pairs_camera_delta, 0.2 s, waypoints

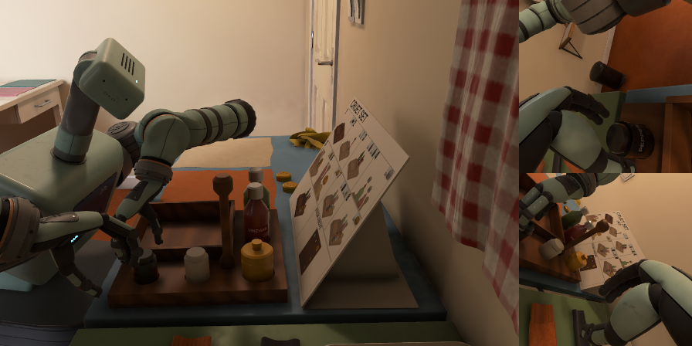R -180 122 544, 42 81 41, 62 -59 52, 40, tips 13 13 104, 18 66 105, 4 65 105. L -202 128 764, 19 95 24, 59 -31 74, 59, tips 13 -3 105, 17 -75 106, 3 -75 105. Base. Camera 482, -2 -93 -37

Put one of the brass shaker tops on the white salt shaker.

R: position x=+0 y=+0 z=+0 grip=-1 thumb thumb_x=+0 thumb_y=+0 thumb_z=+0 index index_x=+0 index_y=+0 index_z=+0 middle middle_x=+0 middle_y=+0 middle_z=+0 | L: position x=+16 y=-25 z=+18 rotation rx=+0.9 ry=-2.3 rz=+0.1 grip=-1 thumb thumb_x=+0 thumb_y=+0 thumb_z=+0 index index_x=+0 index_y=+0 index_z=+0 middle middle_x=+0 middle_y=+0 middle_z=+0 | base forward=+0 left=+0 turn_left=+0.0
